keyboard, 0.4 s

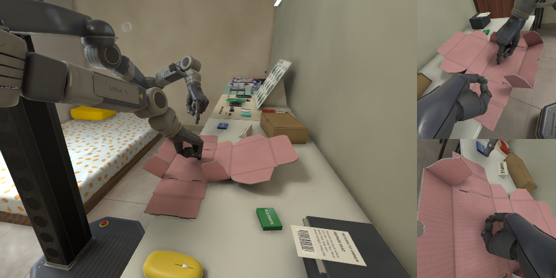R -63 334 574, 4 99 -9, 72 4 70, 0, tips 33 78 95, 29 110 121, 5 40 64, -10 37 58, -22 37 55. L -72 260 824, -28 95 -17, -63 -5 77, 0, tips 33 -78 95, 29 -110 122, 5 -40 64, -10 -37 59, -22 -37 55. Base. Camera 1149, 0 39 92, 100 -1 0

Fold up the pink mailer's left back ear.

R> index -1 -1 0 L> d54 f26 s4 k5 q14 j1
